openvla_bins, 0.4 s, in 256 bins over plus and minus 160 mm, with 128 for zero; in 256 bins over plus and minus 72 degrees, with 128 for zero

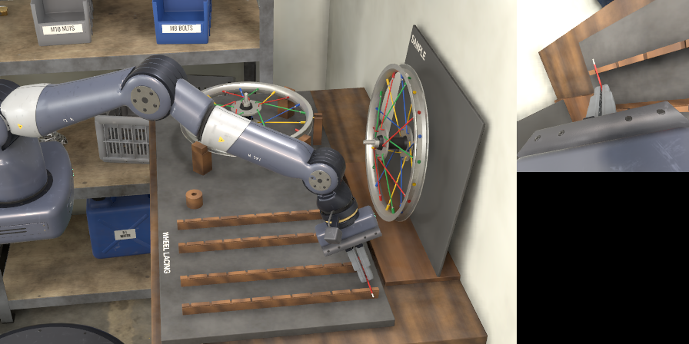R 201 192 1484, 38 86 34, -93 36 11, 2. Base. Camera 1036, 0 -83 -56

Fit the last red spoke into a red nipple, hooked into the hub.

127 115 122 128 127 128 1 128 128 128
